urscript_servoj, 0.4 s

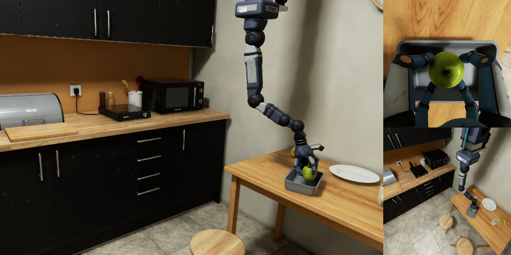R joints 74 1 73 -1 -54 134, 110 -359 840, 11 -33 -94, -88 41 -25, 68, tips 0 -45 146, 43 0 147, 0 39 146, -40 0 146. Torso joints 593. Base. Camera -1336 -1073 1431, 63 74 -25, 77 -64 5
servoj([1.2845, 0.0209, 1.2704, -0.0180, -0.9356, 2.3422])
rq_move(140)
set_thumb([0.000, -0.045, 0.146])
set_index([0.043, 0.000, 0.147])
set_middle([0.000, 0.039, 0.146])
set_ring([-0.040, 0.000, 0.146])
set_torso([0.593])
set_base([0.000, 0.000, 0.0000])

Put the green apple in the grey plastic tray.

servoj([1.2860, 0.0918, 1.0292, -0.0176, -0.7723, 2.3391])
rq_move(165)
set_thumb([0.000, -0.030, 0.143])
set_index([0.017, -0.001, 0.139])
set_middle([0.002, 0.016, 0.139])
set_ring([-0.016, -0.001, 0.138])
